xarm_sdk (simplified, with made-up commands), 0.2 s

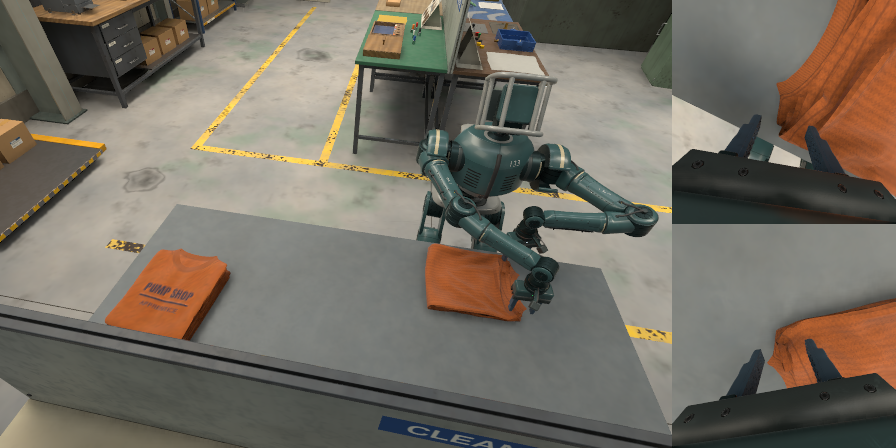R 504 140 855, -1 4 -100, 0 -100 -4, 58. L 271 146 858, -1 4 -100, 29 -95 -4, 62. Base. Camera 1303 -378 1906, -71 -12 -70, -19 98 3
right.set_servo_cartesian([504.0, 139.7, 855.2, -177.5, 0.3, 0.2])
right.set_gripper_position(445)
left.set_servo_cartesian([271.2, 146.3, 858.5, -177.7, 0.0, 17.1])
left.set_gripper_position(477)
base.move(0.0, 0.0, 0.0)

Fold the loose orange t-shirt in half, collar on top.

right.set_servo_cartesian([504.0, 138.7, 855.2, -177.4, 0.3, 0.2])
left.set_servo_cartesian([270.2, 146.5, 858.5, -178.4, -0.3, 25.6])
base.move(-0.2, -0.1, 0.0)
